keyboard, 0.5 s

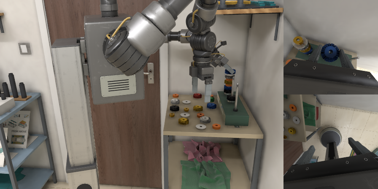R 219 372 975, 0 100 0, 20 0 -98, 110. L 486 413 1443, 74 67 -5, -7 0 -100, 56. Base. Camera 670, -1 35 94, 100 4 0

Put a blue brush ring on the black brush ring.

L> d16 f27 s2 x10
